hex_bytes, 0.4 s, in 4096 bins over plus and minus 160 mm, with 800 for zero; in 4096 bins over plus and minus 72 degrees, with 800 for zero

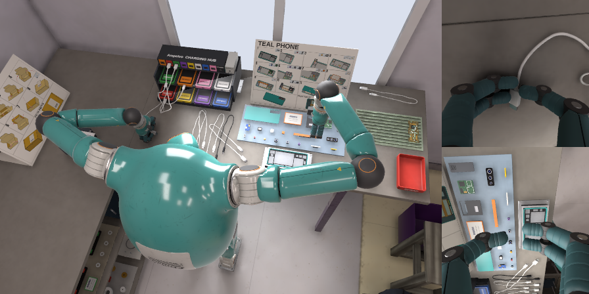R 257 1154 674, -1 100 -1, -21 -1 -98, 18, tips 0 -18 129, 12 17 130, -12 17 131. L -449 1343 810, 4 97 26, 38 -26 89, 5, tips 0 13 128, 12 -4 131, -12 -13 130. Base. Camera 1348, -8 88 47, 100 9 0

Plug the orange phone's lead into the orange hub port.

800800800800800800DA980080080080080080080080080080782476C800800800FFF800800800800800800800800800800800800
